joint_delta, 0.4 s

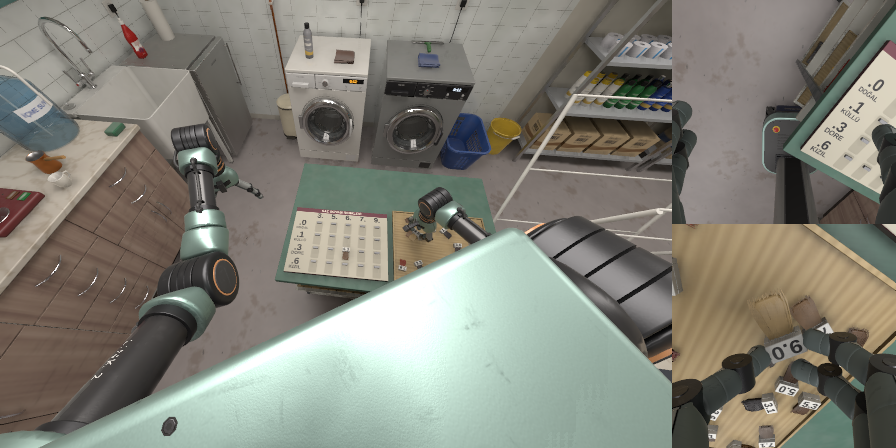R joints -16 40 97 28 -77 4, 350 -480 74, 5 -18 -98, 100 4 5, 18, tips 0 -18 144, 12 21 147, -12 12 144. L joints 44 -17 60 -12 -105 99, 615 91 252, 0 0 -100, 0 -100 0, 126, tips 0 75 145, 12 -74 147, -12 -74 147. Torso joints 945. Base. Head -24 60. Camera 114 -30 830, 45 -20 -87, -41 -91 0

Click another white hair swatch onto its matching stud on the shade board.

R644313435367468074486t500506498i500489497m500500500 L499499502499499500500 B500500500
